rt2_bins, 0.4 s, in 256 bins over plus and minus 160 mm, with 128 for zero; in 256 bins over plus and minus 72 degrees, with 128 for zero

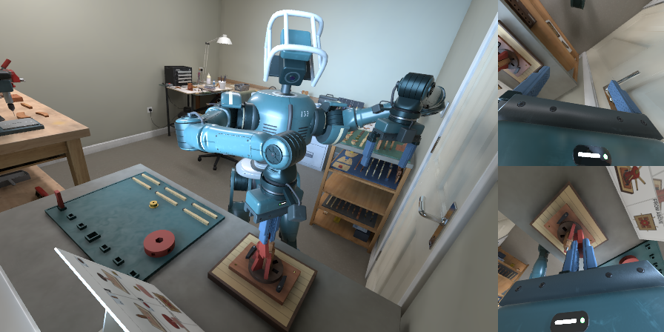R 574 -141 209, -1 0 -100, 41 -91 0, 9. L 399 220 320, 0 0 -100, 0 100 0, 110. Base. Camera 943 -261 575, -88 15 -46, 11 99 10

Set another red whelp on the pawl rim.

0 119 175 102 129 129 159 255 128 128 128 128 128 128 0 128 128 128
